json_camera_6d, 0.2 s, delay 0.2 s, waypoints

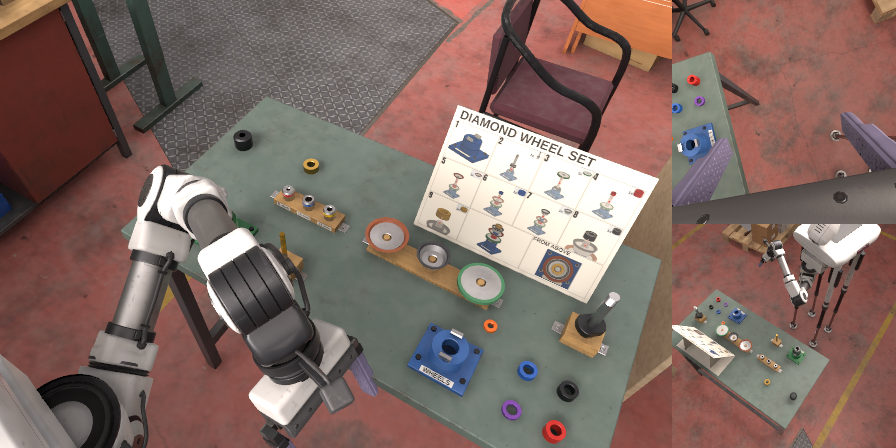R 2 233 599, 36 77 52, -60 62 -50, 110. Base. Camera 1007, 0 -61 -79
{"arm": {"position": [0.002, 0.233, 0.599], "rotation": [0.714, 0.130, -0.688, -0.599, 0.623, -0.503], "gripper": 0.110}, "base": [0.000, 0.000, 0.000]}

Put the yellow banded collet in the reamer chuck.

{"arm": {"position": [0.005, 0.196, 0.668], "rotation": [0.810, -0.038, -0.585, -0.358, 0.757, -0.546], "gripper": 0.070}, "base": [0.000, 0.000, 0.000]}
